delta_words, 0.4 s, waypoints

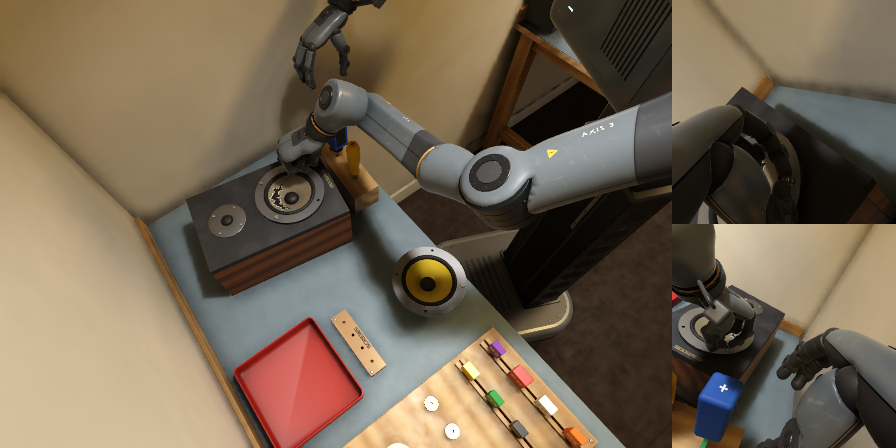R -77 655 737, 3 97 -25, -89 -9 -44, 64, tips 16 6 123, 27 87 125, 6 87 125, -16 88 121. L -144 760 569, 0 100 0, 99 0 12, 0, tips 17 -36 107, 25 -55 109, 6 -44 68, -13 -42 60. Base. Camera 928, -7 87 48, 100 9 0

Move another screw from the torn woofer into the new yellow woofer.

R down 1 near 1 tipaway 0 open 1t500500501i500500500m500500500r500500500 L up 4 tipaway 0t500498499i500502499m500500500r500500500 B500500500
